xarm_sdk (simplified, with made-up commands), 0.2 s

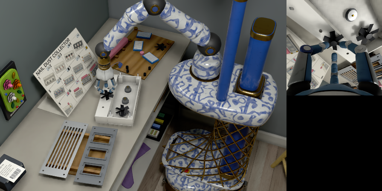R 511 220 106, 2 0 -100, -47 88 0, 33, tips 0 -24 146, 21 12 147, -21 12 147. Base. Camera -214 1438 1462, 28 -65 -71, -92 -38 -1
arm.set_servo_cartesian([511.3, 219.6, 106.1, -179.8, 1.0, -151.8])
arm.set_gripper_position(194)
arm.move_thumb(0.0, -23.9, 146.3)
arm.move_index(21.3, 12.2, 146.7)
arm.move_middle(-20.9, 12.4, 146.6)
base.move(0.0, 0.0, 0.0)

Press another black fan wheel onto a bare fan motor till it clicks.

arm.set_servo_cartesian([512.0, 219.6, 105.3, -179.8, 0.8, -151.9])
arm.set_gripper_position(191)
arm.move_thumb(0.0, -23.5, 145.5)
arm.move_index(21.4, 12.4, 146.7)
arm.move_middle(-20.8, 12.2, 146.7)
base.move(0.0, 0.1, 0.0)
